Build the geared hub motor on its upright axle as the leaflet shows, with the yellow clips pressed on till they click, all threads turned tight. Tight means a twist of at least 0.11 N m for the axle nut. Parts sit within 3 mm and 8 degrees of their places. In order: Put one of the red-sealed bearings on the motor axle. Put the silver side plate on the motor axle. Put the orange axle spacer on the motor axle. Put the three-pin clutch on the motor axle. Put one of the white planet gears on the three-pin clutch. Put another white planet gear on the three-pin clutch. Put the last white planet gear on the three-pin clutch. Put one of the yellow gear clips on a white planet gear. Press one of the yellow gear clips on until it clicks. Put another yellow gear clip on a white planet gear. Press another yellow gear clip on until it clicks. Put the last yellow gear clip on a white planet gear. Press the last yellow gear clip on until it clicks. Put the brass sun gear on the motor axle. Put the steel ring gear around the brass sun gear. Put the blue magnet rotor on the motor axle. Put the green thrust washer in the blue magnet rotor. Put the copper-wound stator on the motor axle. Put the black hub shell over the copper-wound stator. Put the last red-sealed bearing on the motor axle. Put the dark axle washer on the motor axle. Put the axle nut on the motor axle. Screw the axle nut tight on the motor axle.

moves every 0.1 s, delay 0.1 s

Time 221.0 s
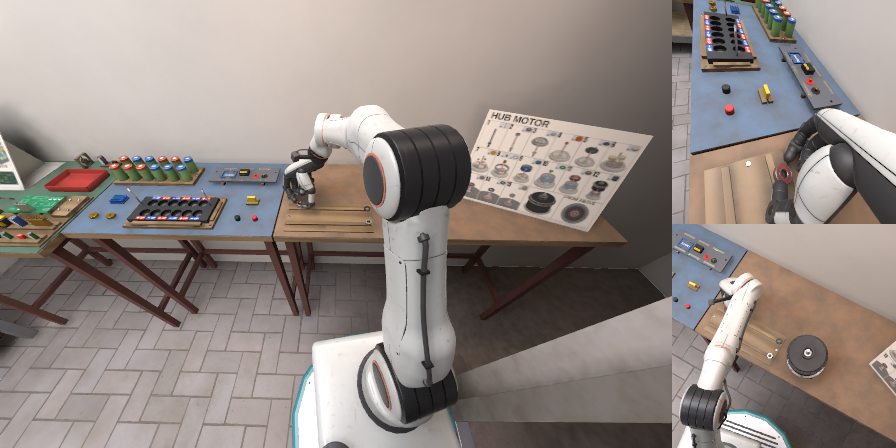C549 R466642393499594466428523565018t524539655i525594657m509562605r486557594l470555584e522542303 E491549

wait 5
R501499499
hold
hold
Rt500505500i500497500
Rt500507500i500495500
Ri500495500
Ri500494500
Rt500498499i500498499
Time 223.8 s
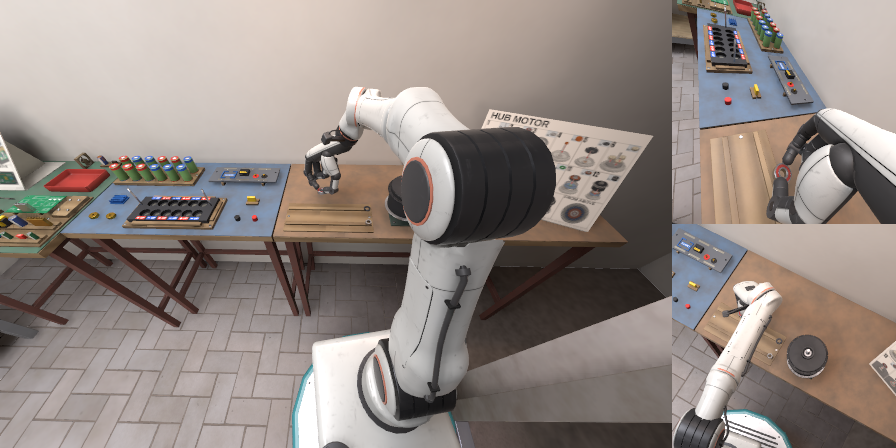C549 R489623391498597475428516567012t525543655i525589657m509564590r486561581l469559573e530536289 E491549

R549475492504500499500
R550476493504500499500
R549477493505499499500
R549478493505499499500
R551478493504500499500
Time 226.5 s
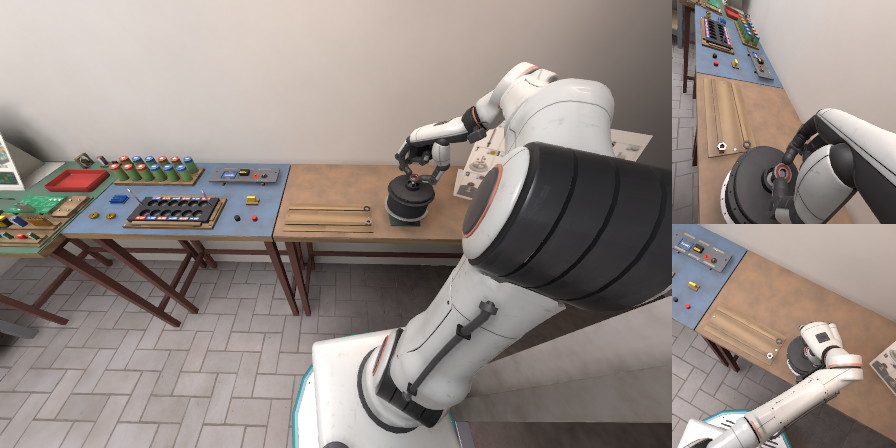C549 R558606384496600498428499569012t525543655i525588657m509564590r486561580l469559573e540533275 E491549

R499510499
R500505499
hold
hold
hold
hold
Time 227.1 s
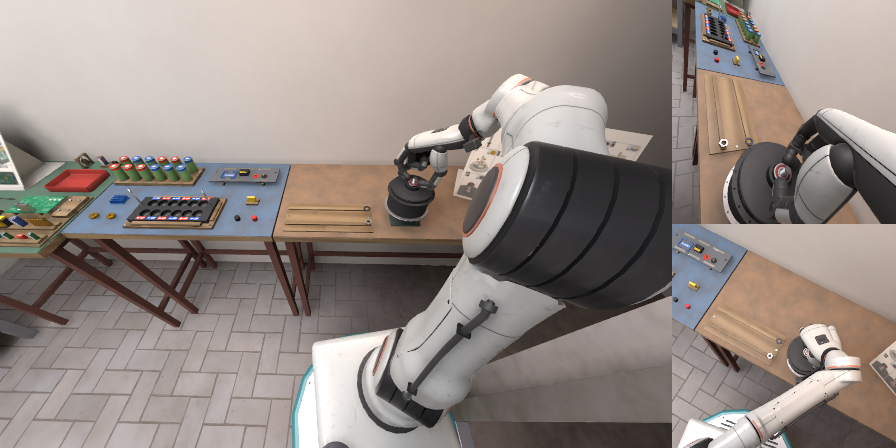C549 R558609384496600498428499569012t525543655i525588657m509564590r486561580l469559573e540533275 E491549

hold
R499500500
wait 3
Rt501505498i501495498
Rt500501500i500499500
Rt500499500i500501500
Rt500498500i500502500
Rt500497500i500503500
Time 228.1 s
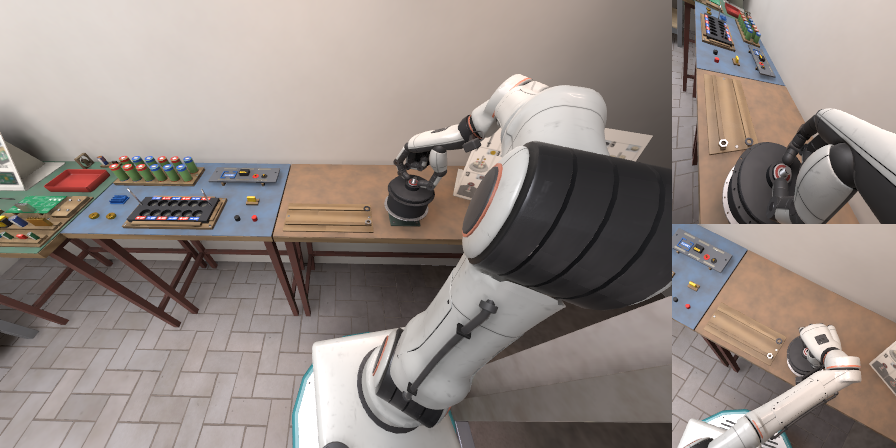C549 R557609384496600498428499569012t525542656i525588657m509564590r486561580l469559573e540533275 E491549

Rt500497500i499505500m500499503r500499502l500499502
Rt500499499i499503499m500499508r500500505l501497504
Rm500500508r500497508l502496505
Rm500499508r500498506l502497504
Rm500499506r500500503l501498504
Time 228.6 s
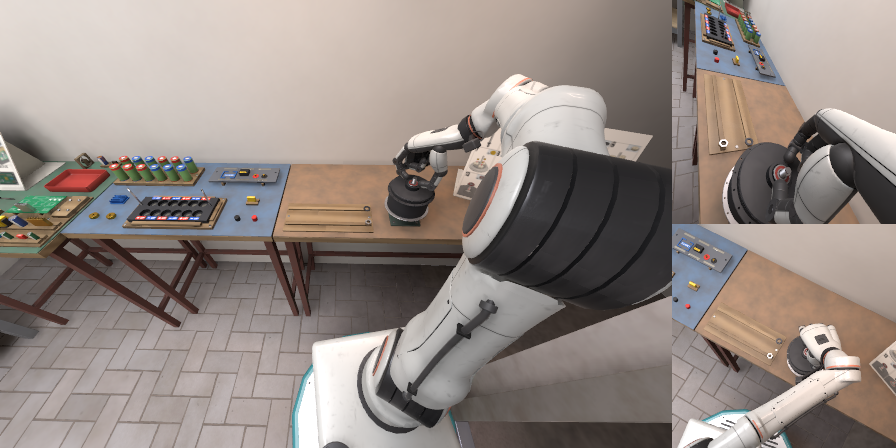C549 R557609384496600498428499569017t524540655i525593656m509563597r486560586l469556577e540533275 E491549

R500498499m500499505r500500503
R500494499m500500503r500500503l501500502
R500493499m500500502r500500503l501500502
Rr500499502l500501502
Rr500499502
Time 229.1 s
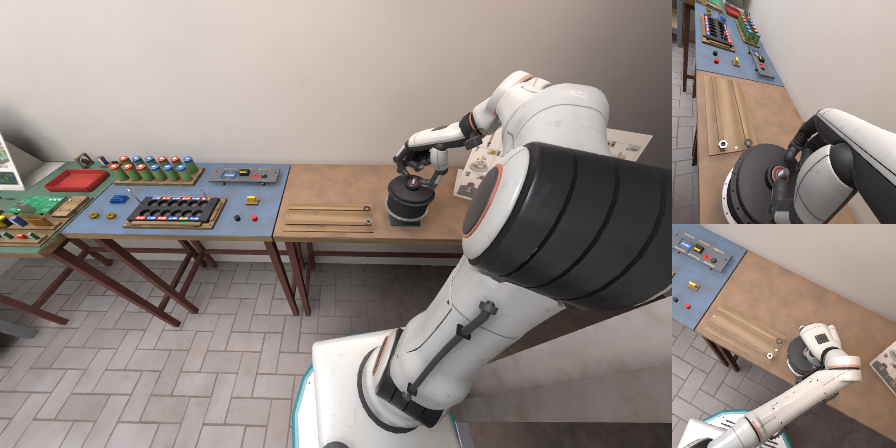C549 R557608384496600498428499569016t525540655i524593656m509561604r486559591l470554582e540533275 E491549

R500499500l500501502
Rr500499501
R498493499t500501500i500499500
R494481497501500499500t500504499i500496499m500500499r500500499l500501499
R482473494502501498500t500501500i500499500m500501501r499500500l500501500
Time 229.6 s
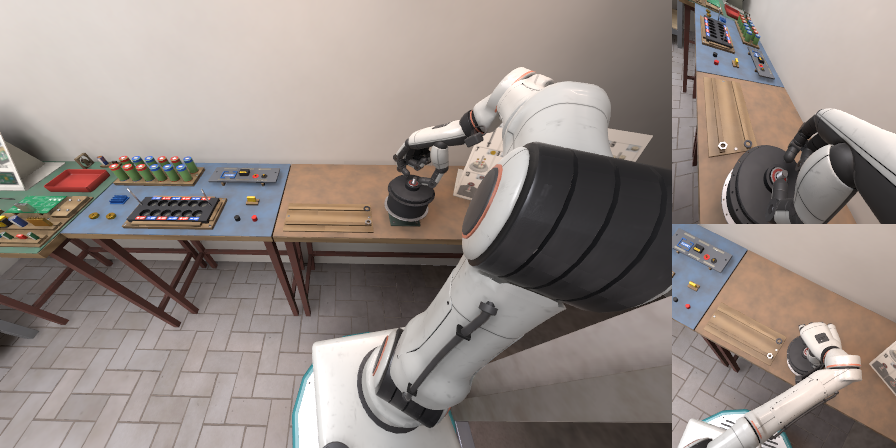C549 R557606384497600498428499569015t525540655i524593656m509561605r486557594l470555584e540533275 E491549

R466475491502502498500t500504499i500497499m500500499r500500499l500501499
R456487490502502497500t500500501i500500501m500500501r500500501l501500501
R455503492502502497500t500501500i500498500m499500500r501500500
R460519496503502497500t500504498i501494498m500500497r500501497l501500498
R466533500503502498500t499500500i500499500m500501501r500500501l500500501
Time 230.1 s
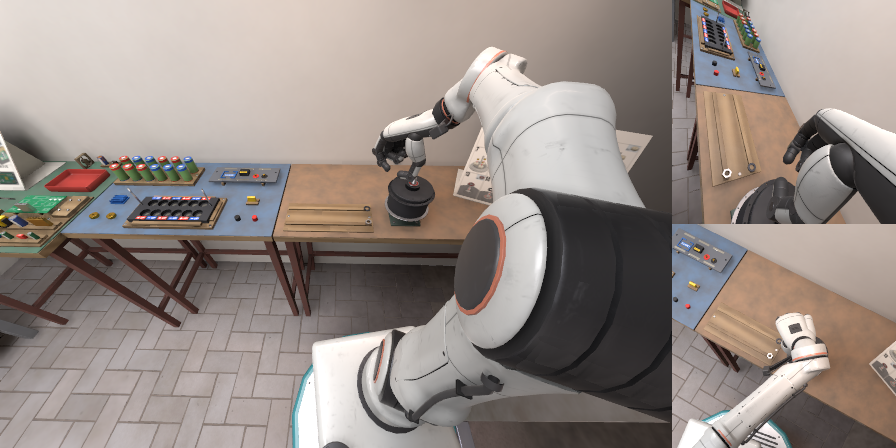C549 R538600380502600502431500572011t525543654i525590656m509561605r486557593l470556584e533532262 E491549

R473543504503502498500t500499501i500502501l500500501
R482548508503503497500
R489551509504503497500
R493552510504502498500
R496548510503502498500
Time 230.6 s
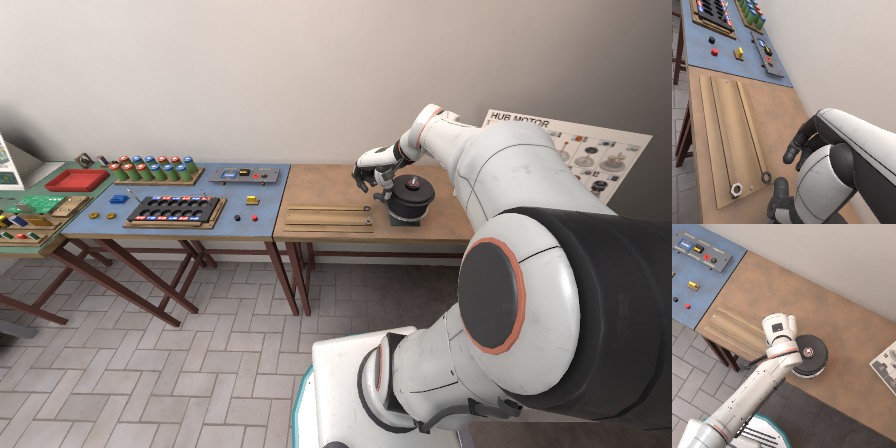C549 R527624384508599506434501575012t525543655i525591657m509562606r486557594l470556585e533532259 E491549

R499539509503502498500
R500527506
R501512502
hold
hold
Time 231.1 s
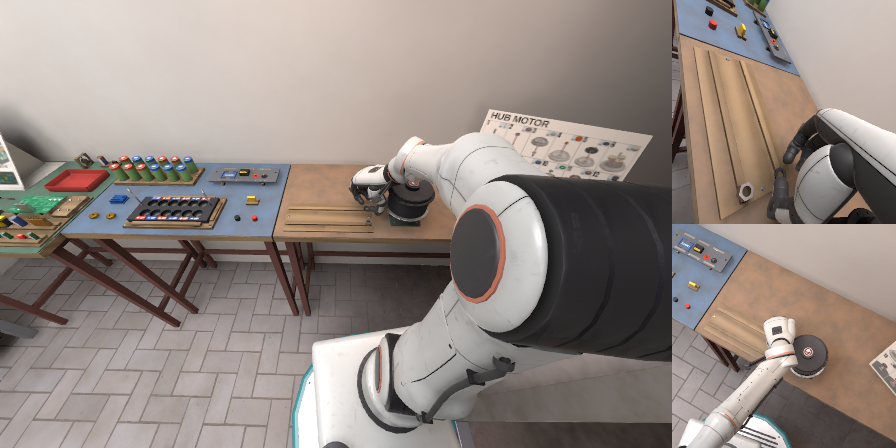C549 R526639388510599508435500576012t525543655i525591657m509562606r486557594l470556585e534532266 E491549

hold
hold
R501503503
R501507506
R501509504
R501507501501500499500
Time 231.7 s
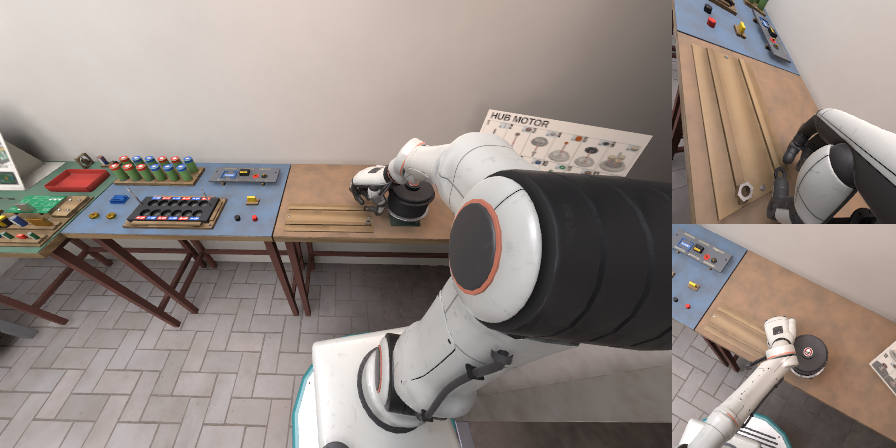C549 R526640389510599509435500576012t525543655i525591657m509562606r486557594l470556585e534532268 E491549

hold
hold
hold
Rt500506500i500495500
R500500500
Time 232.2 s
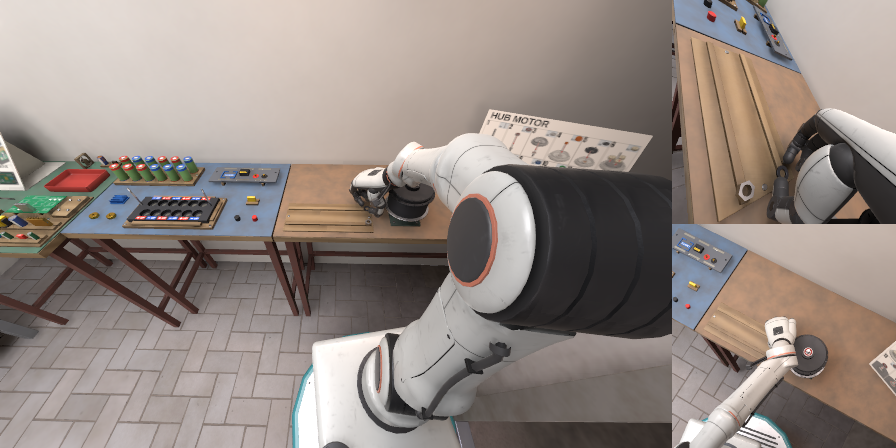C549 R526642389511599509435500576012t525543655i525591657m509562606r486557594l470556585e534533269 E491549

Ri501495500
Rt500498500i500498500
Rt500499499i500498499m500500499r500500499
Rt500502498i500496498m500500496r500500496l500500497
Rm500499495l501500496
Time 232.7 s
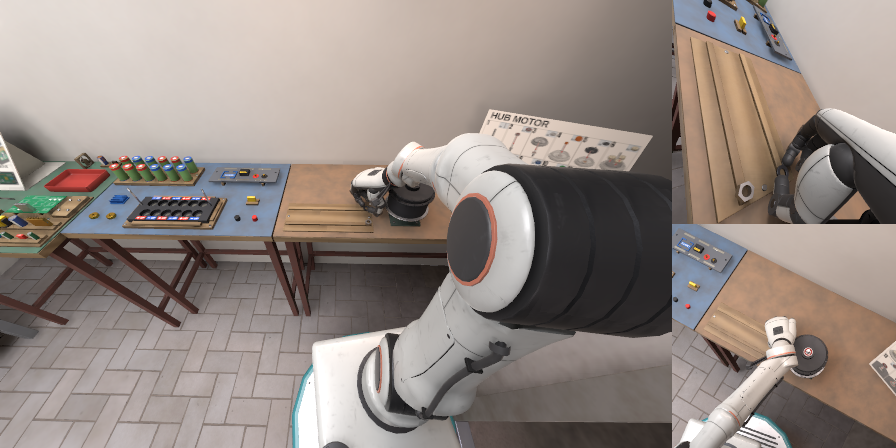C549 R526642390511599509435500576006t524547655i525586657m509562605r486557594l470556584e534533269 E491549

Rt500501499i500498498m500500495r500500496l501501496
Rm500500495r500500496l501501496
Rm500500496r499500496
Ri500498499m500500496r499501497l500501497
Rr499501498
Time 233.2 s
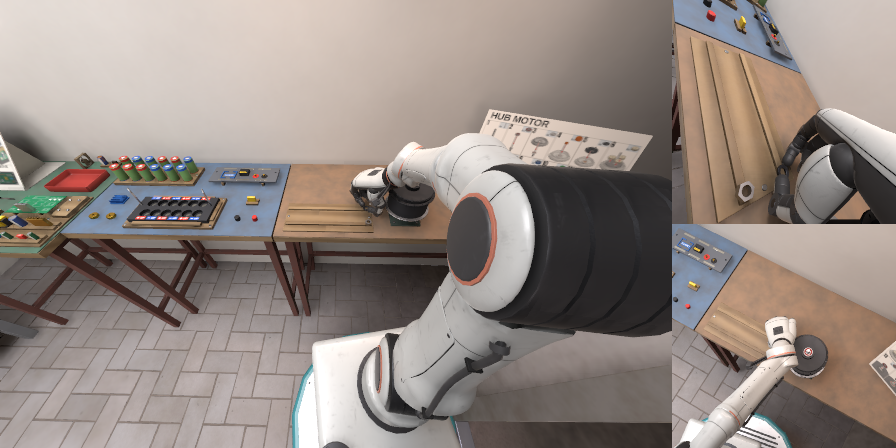C549 R526642390511599509435500576006t524547654i525586656m509562597r486557587l470557578e534533269 E491549

Rr500502498
R501492499
R501480499
R500466499t500502500i500497499
R500456500t500502500i500497500m500501499r500501498l500500499
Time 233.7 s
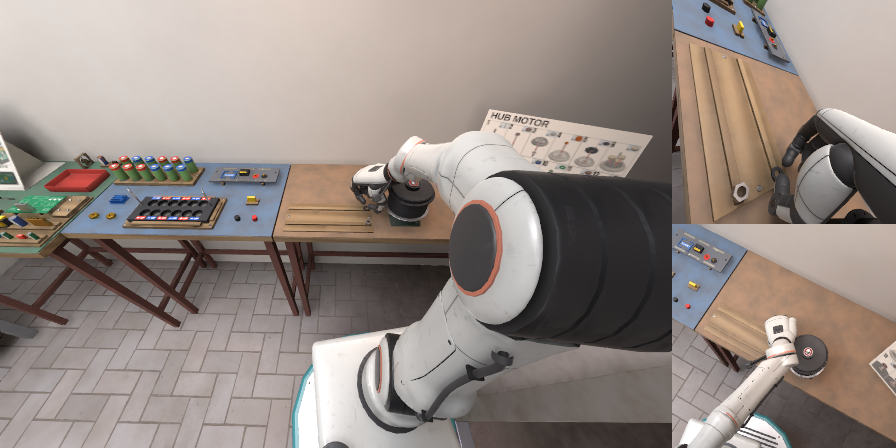C549 R526637389511599510435500576004t524548653i525585655m509562595r486559585l470558577e534532268 E491549

R501450500500499500500t500501501i500500501m499500511r500498509l500498508
R502449500499498500500t500503501i500497501
R508456499499496500500t500504501i500496501
R516468497499495500500t500504500
R514485498499496501500t500504500i501495500m500500501
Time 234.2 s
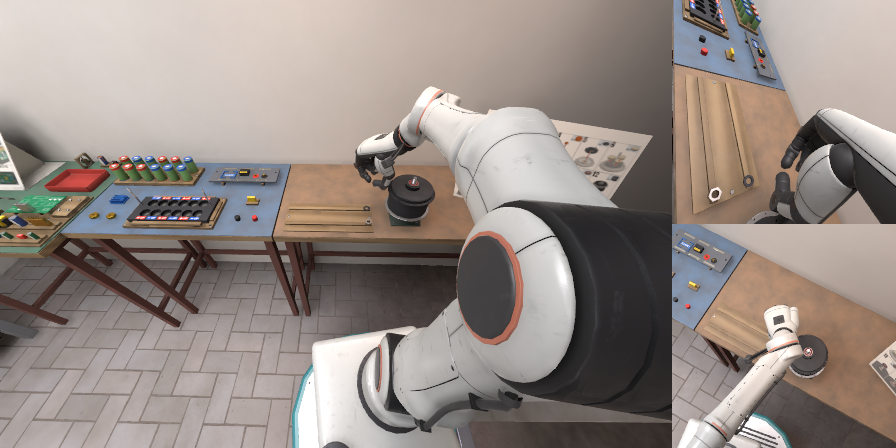C549 R529612389511599510432500574000t525552655i526581657m509562605r486557593l469556584e533532261 E491549

R506495499t500504500i501494500
Ri501494499l501500500
Rt500504500
Rt500504500
R498499498500501500500t500501500i500501500
R495500495500503500500t500493500i499507500
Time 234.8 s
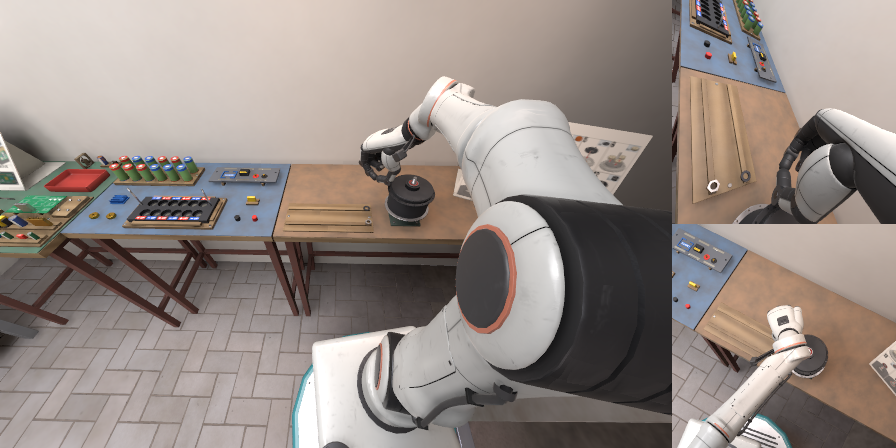C549 R531610389510599510431500572000t525557655i527575657m509561605r486557593l470556584e533532261 E491549

R490513493500507500500t500486501i498513499
R487533493500511500500t500487500i498513500
R488547496500514500500t500492499i499508500
R492551500500516500500
R497546504501514500500
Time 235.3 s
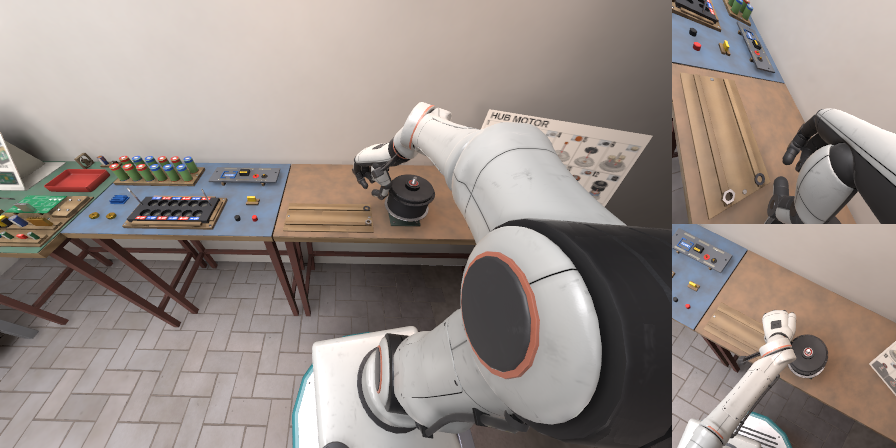C549 R526622386511599507443500582011t524544655i525590657m509562606r486557593l470556584e533533258 E491549

R500538505501511499500
R501523504501507499500
R501509502
hold
hold
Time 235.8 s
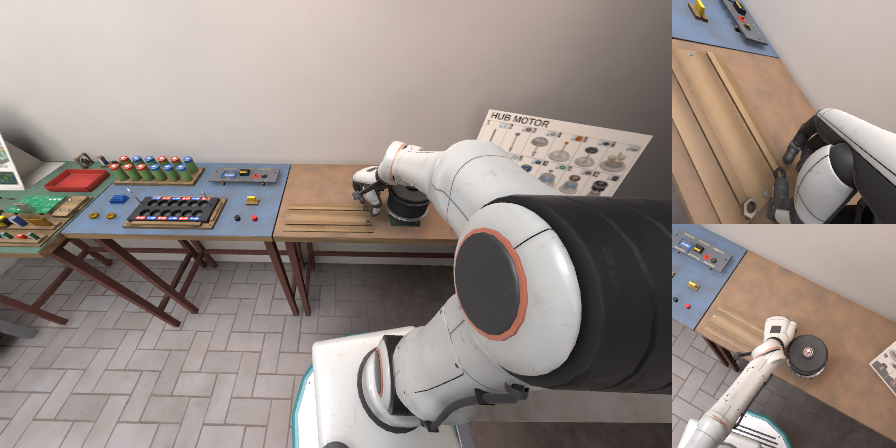C549 R525639388513599505458501591012t524542654i525591657m509562606r486557594l470556584e534532262 E491549

R501506501t500499500i499501500
R502512504
R502514503
R501511501501500501500
hold
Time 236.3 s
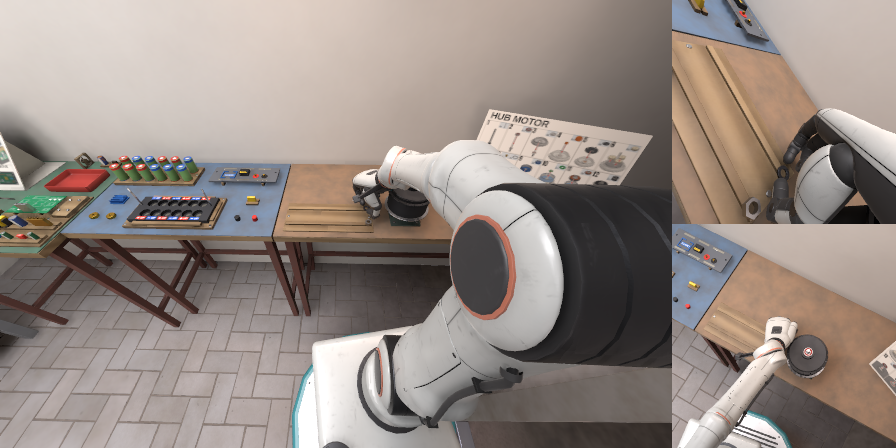C549 R526643389513599505458501591014t524541654i524592657m509562606r486557594l470556584e534532265 E491549

R500502498500500500500
hold
R500502499i500501500
R500501499i500501501
R500497499
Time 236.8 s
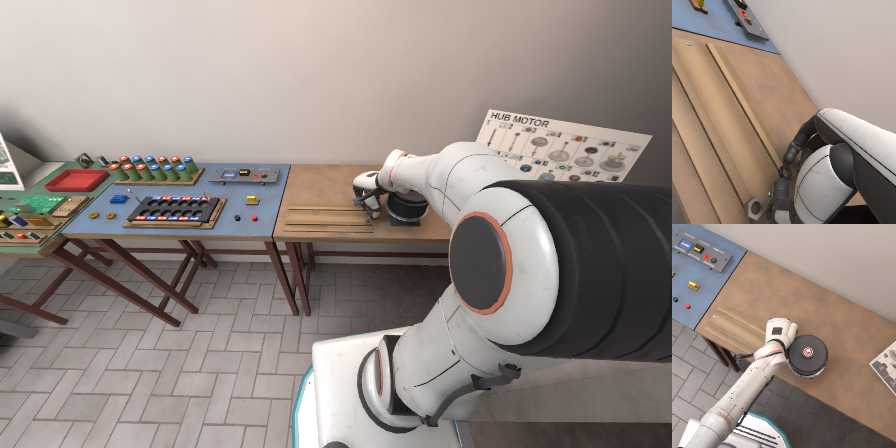C549 R526644390512599507458499591014t524541654i525591656m509562606r486557594l470556584e534532266 E491549

R500493499i499502501
R500494499i500501500
Ri500500499
R501499500i500499500
hold
Rt500503500i500497500
Rt500505500i501495500
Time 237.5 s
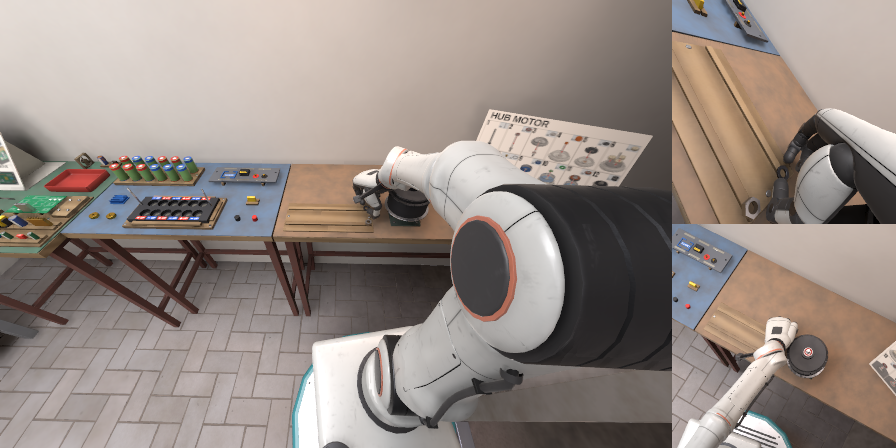C549 R526642389512599506458500591014t524541654i524592657m509562606r486557594l470556584e534532265 E491549

Ri501495500
Ri500495500
Rt500502500i500495500
Rt500502500i500495500
Rt500503500i501494499
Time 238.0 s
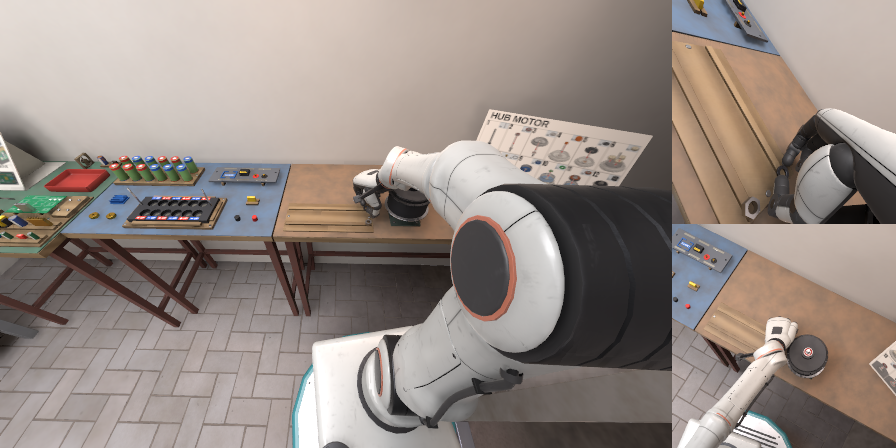C549 R526642389512599506458500591006t524547654i525586657m509561605r486557594l470556584e534532265 E491549

Rt500500499i500498499
Rt501503498i501496497m500500497r500501498l500500498
Rt501506497i501494496m500499495r500500496l501500496
Rt501507497i501493497r500500496
Rt501508497i501492497m500500495r500500496l501501496
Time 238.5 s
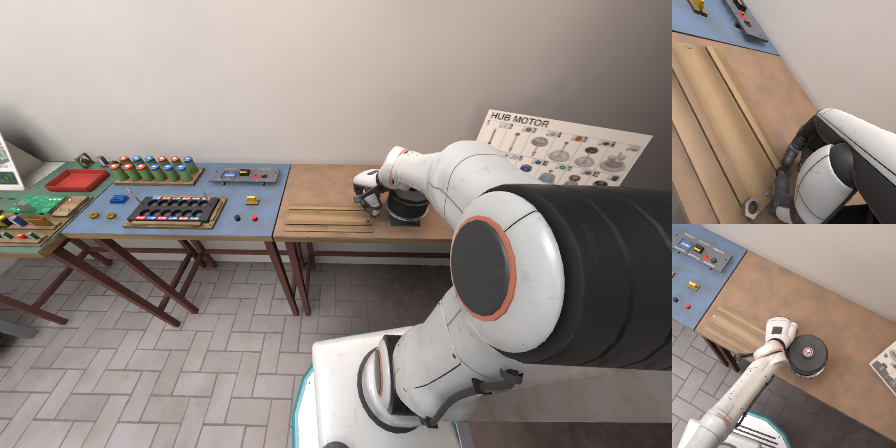C549 R526642389512599506458500591005t525546655i526584657m509561603r486557591l470556582e534532265 E491549

Rm500500495r500500496l501501496
Rm500500496r500501496
Rm500500496r500501496l500501497
Rt501509496m500500496r499501496l500501497
R500498500m500500496r499501496l500501497
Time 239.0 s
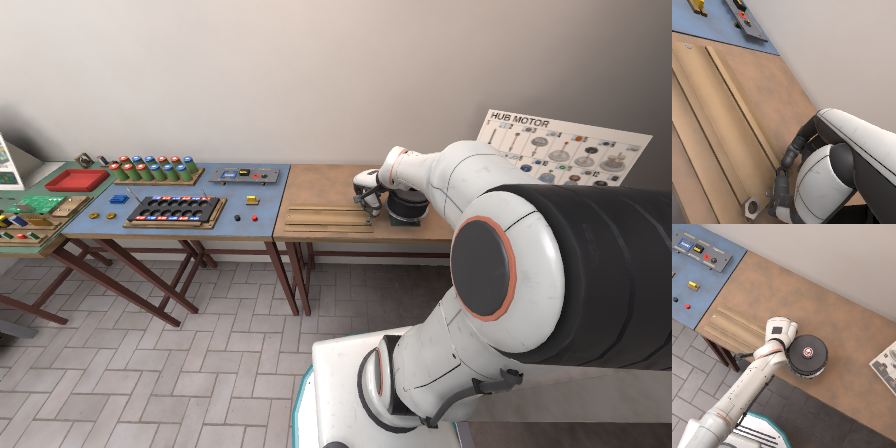C549 R526642389512599506458500591005t525546655i525583657m509561595r487558585l470557577e534532265 E491549

R500497500m500501497l500501497
R500494500m500502498r500502498l500501498
R500491500
R500485500m500502498r500502499l500501499
R501479499
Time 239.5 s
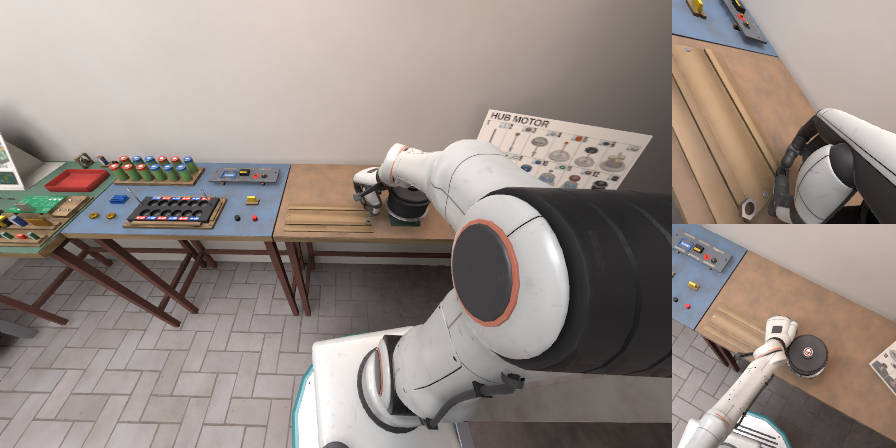C549 R526640390512599506458499591006t525546655i525583657m509563590r486559581l469559573e534532264 E491549

R503471499
R505465499
R507471498
R509479498
R507490499
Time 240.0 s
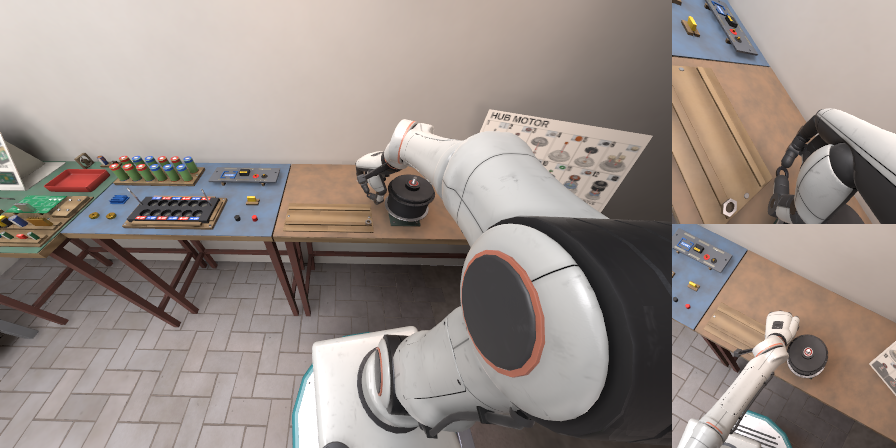C549 R528625389512599507458499591006t525546655i525583657m509564589r486560580l469560572e533533258 E491549

R503497499
hold
hold
hold
R501487500500499500500
R504473499500498500500
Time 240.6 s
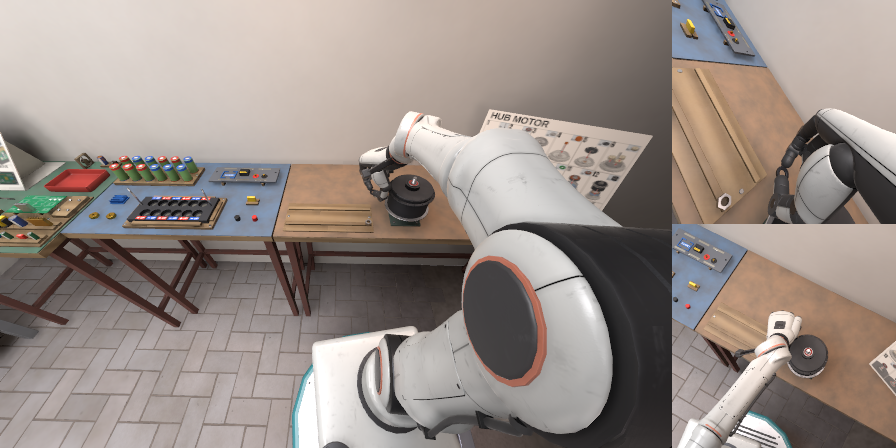C549 R529623389512599506458500591006t525546655i525583657m509564589r486560580l469560572e533533257 E491549

R514462498500496500500
R524460496500494500500
R533463494500493500500
R540467493499492501500
R544475493499492501500
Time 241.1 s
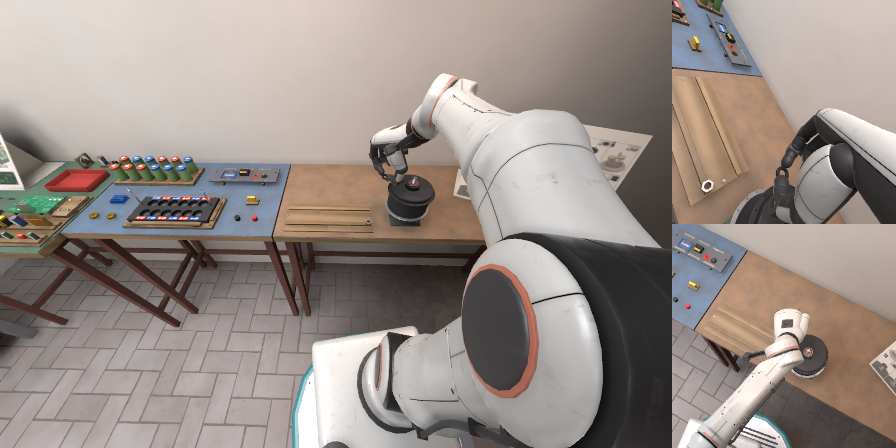C549 R539605387512599508450499587006t525546655i525583657m509564589r486560580l469560572e532533255 E491549

R543485493499493500500
R533499494499495499500
R519511497499496500500
R508511499
hold
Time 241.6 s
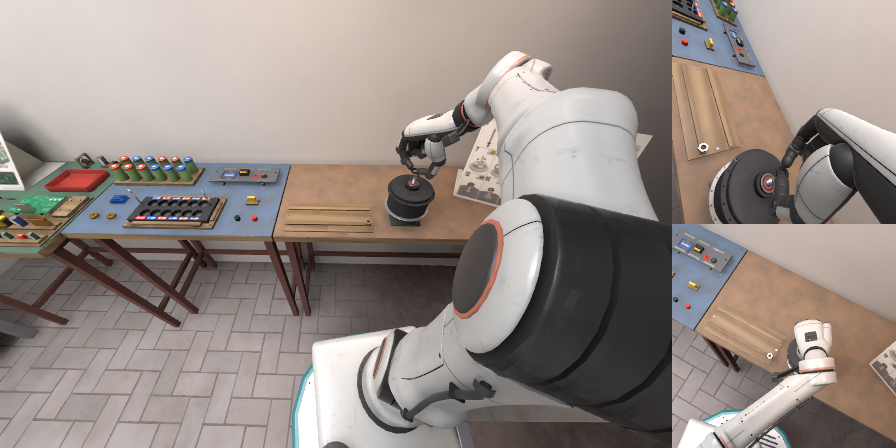C549 R557599384510599509440499580006t525546655i525583657m509564589r486560580l469560572e532532261 E491549

hold
hold
R501504499499500499500
R501509499
R501510500
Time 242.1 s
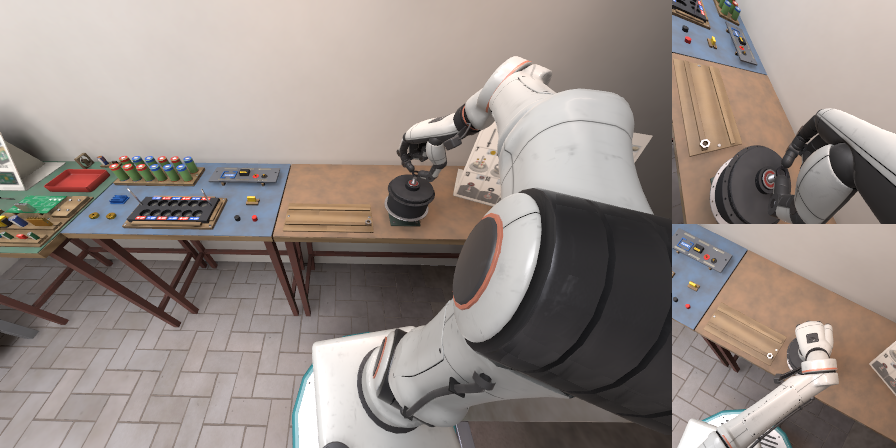C549 R557601384511599508440500580006t525546655i525583657m509564589r486560580l469560572e533532261 E491549

R501508500
R500507499
R500508499
R500508499
R500508499
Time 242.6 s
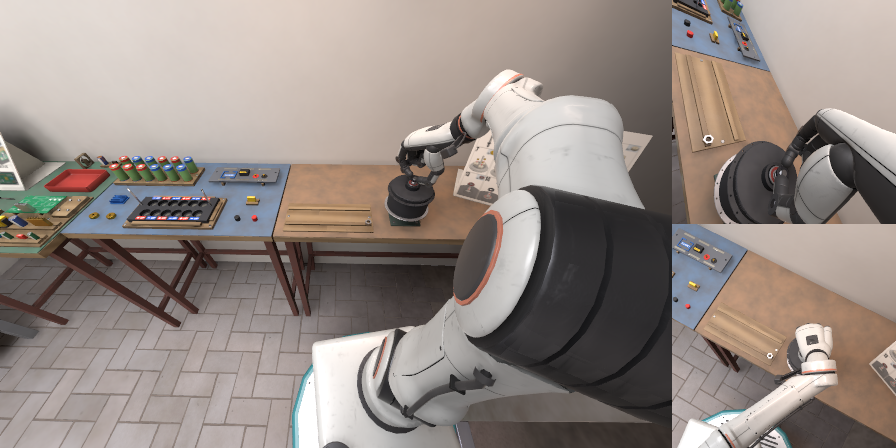C549 R558606384511599508440500580006t525546655i525583657m509564589r486560580l469560572e533532262 E491549

R500505500
hold
hold
Rt500506497i501495497r499501499
Rt500502499i500498499r500500499
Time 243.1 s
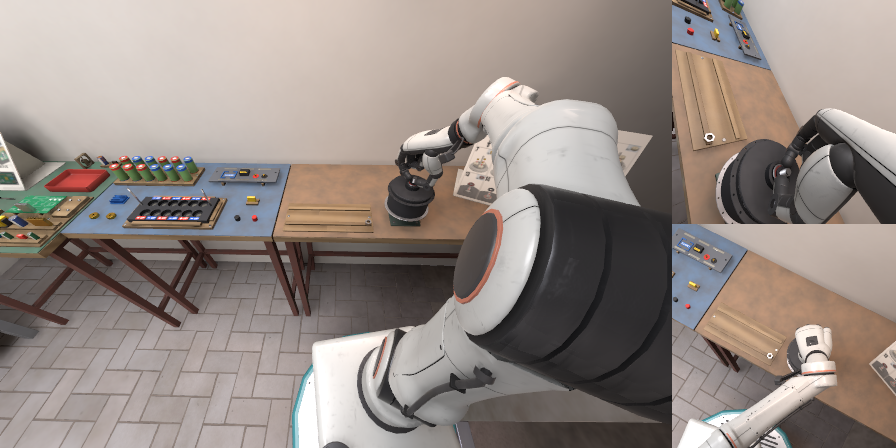C549 R558609384511599508440500580006t525546655i525583657m509564589r486560580l469560572e533532262 E491549

Rt500499500i500501500r500499500
R500500499t500499500i500502500
Rt500498500
Rt500497500i499503501r500501500
Rt500497500i499504501
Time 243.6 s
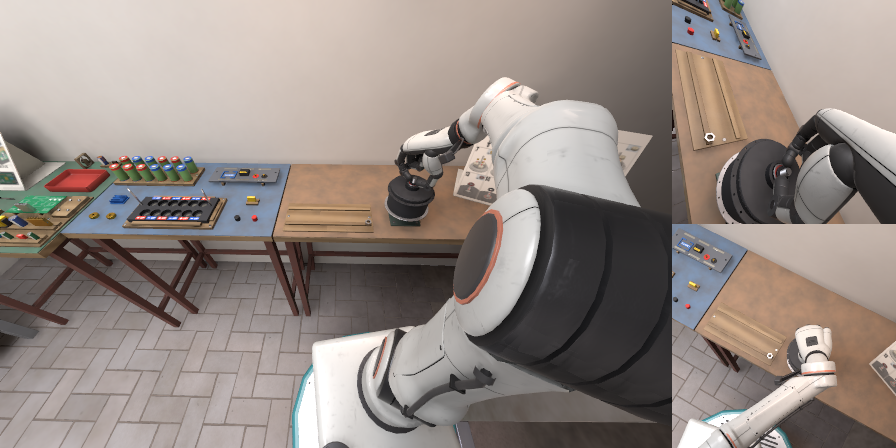C549 R558609384511599508440500580009t524545655i525585656m509564589r486560580l469560572e533532262 E491549

Rt500499500i499504501
R500500500i499504500m500500501r500500501l500500501
Rt500501500m500499507r500497504l500499502
R499498499m500497511r500497508l501497507
R496488496501497500500t500501500i500499500m500498511r500499506l502495507
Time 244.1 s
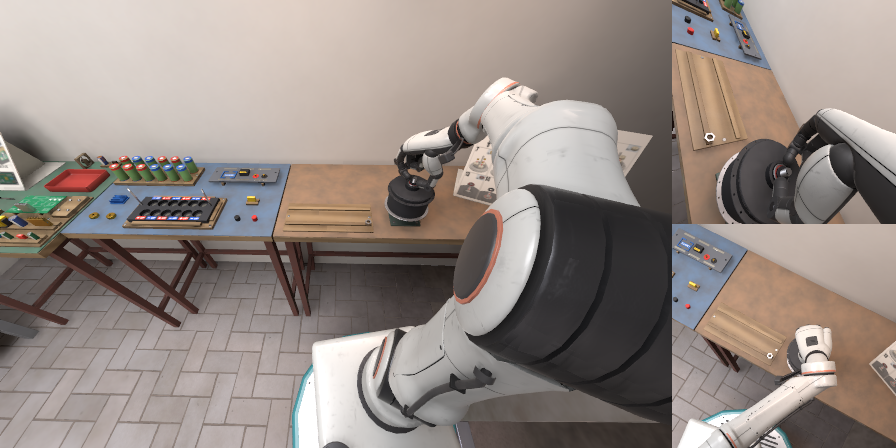C549 R558609384511599508440500580012t524543655i525590657m509563594r486558583l469559574e533532262 E491549

R490479492501493500500i500499500m500500508r500499504l501498507
R476484482500488500500m500500503r500500503l500501504
R464497475499484500500m500501503r499500503l500501504
R460512474499482500500r499500503
R461524477499481501500r500500503
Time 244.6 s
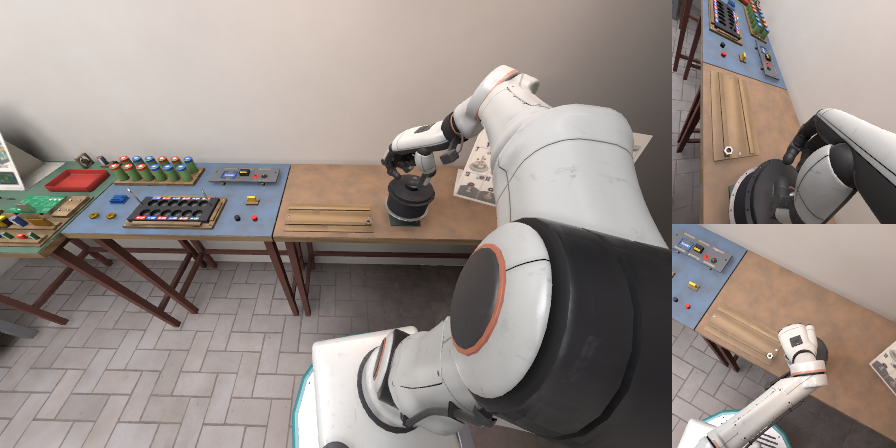C549 R546604376510599511425500566010t524544655i525589657m509562604r486558590l469556583e530533256 E491549

R465534482499480501500m500500501r500500503l501499501
R470540488499480501500
R476547495499481502500
R480551500499481502500
R487545503500484501500
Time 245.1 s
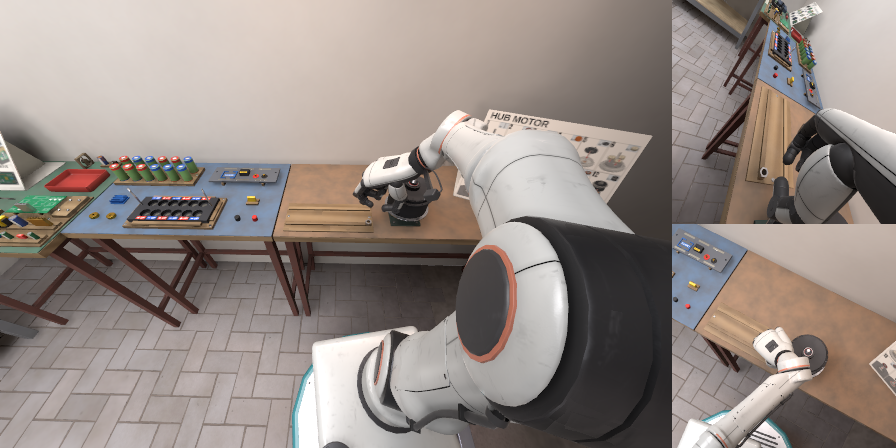C549 R529624370506599513406501535010t524544655i525589657m509562605r486557594l470555585e532533257 E491549

R492536504500488501500
R496520502500494501500
hold
hold
hold
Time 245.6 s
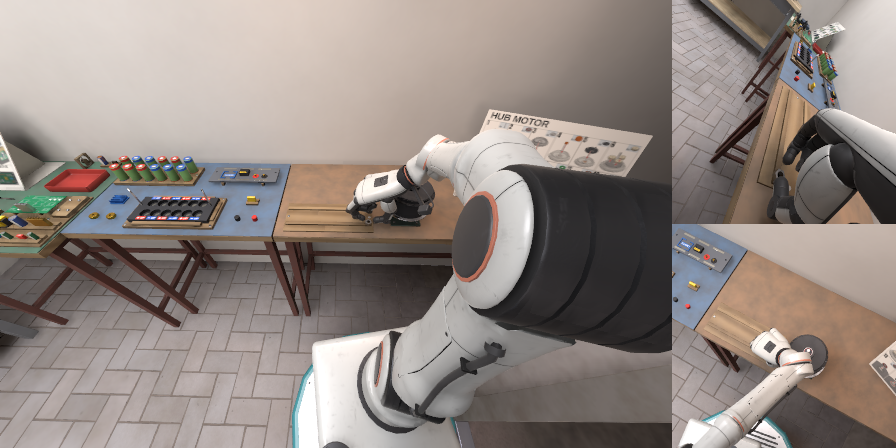C549 R526637371503599513402500521010t524544655i525589657m509562605r486557594l470555585e535532268 E491549

hold
R500502502500494500500
R499505504500489500500
R499508503500490500500
R499509501500493500500
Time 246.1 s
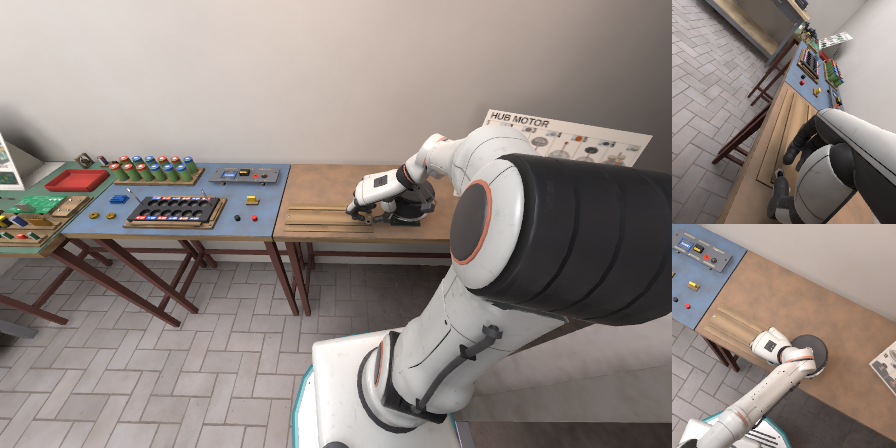C549 R525639372502599514401500511010t524544655i525589657m509562605r486557594l470555585e536533272 E491549

hold
R500502500
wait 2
Rt500505500i501495500
hold
Ri501494500
